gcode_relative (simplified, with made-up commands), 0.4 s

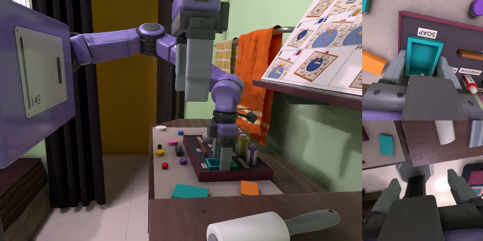R 390 -167 297, 0 0 -100, 0 -100 0, 94. L 544 104 52, 0 0 -100, 1 100 0, 63. Base. Camera 330 -499 333, 14 96 -25, 99 -14 4

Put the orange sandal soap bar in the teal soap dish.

T2 G91 G1 X8.4 Y-24.8 Z30.5 A-0.4 B-2.4 C-4.7 S75.6
